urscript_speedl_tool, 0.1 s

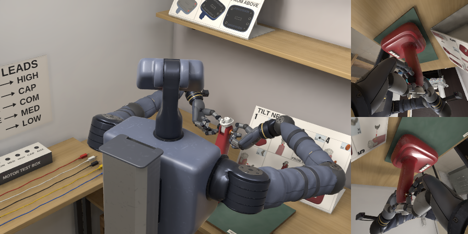R 255 864 1510, -72 0 70, -33 88 -34, 5, tips 17 32 107, 18 60 108, 6 44 74, -9 41 66, -21 39 59. L 211 864 1556, 72 1 -69, 29 -91 29, 21, tips 15 -27 124, 24 -63 125, 6 -64 125, -10 -40 66, -21 -39 59. Base. Camera 1110, 2 47 88, 100 -5 0

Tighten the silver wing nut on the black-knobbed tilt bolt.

speedl(in_tool([0.000, 0.000, 0.000, 0.02, -0.01, 0.40]), a=5) # right
rq_move(249) # right
set_thumb([0.008, 0.033, -0.020]) # right
set_index([0.011, -0.045, -0.024]) # right
set_middle([0.000, 0.000, -0.020]) # right
set_ring([-0.005, 0.000, -0.021]) # right
set_little([0.003, 0.000, -0.016]) # right
speedl(in_tool([0.000, 0.000, 0.000, 0.01, 0.02, 0.37]), a=5) # left
rq_move(247) # left
set_thumb([0.014, -0.095, -0.035]) # left
set_index([-0.006, 0.041, -0.015]) # left
set_middle([0.000, 0.046, -0.027]) # left
set_ring([0.001, 0.000, -0.019]) # left
set_little([0.004, 0.000, -0.015]) # left
set_base([0.000, 0.000, 0.00])
